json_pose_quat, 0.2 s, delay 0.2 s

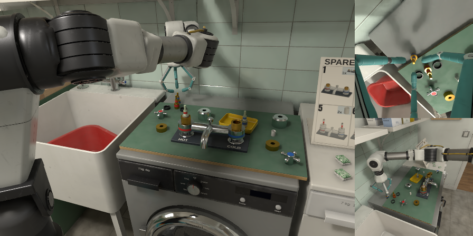R 612 -527 903, 0 0 -100, -98 19 0, 43, tips 0 -28 167, 24 14 167, -24 14 167. Base. Camera -461 -253 1383, 85 -21 -48, -27 -96 -6
{"arm": {"position": [0.612, -0.527, 0.903], "rotation": [0.001, -0.637, 0.771, 0.001], "gripper": 0.043, "thumb": [0.000, -0.028, 0.167], "index": [0.024, 0.014, 0.167], "middle": [-0.024, 0.014, 0.167]}, "base": [0.000, 0.000, 0.000]}

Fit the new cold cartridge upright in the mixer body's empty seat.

{"arm": {"position": [0.613, -0.525, 0.884], "rotation": [0.001, -0.637, 0.771, 0.002], "gripper": 0.035, "thumb": [0.000, -0.024, 0.167], "index": [0.020, 0.012, 0.167], "middle": [-0.020, 0.011, 0.167]}}
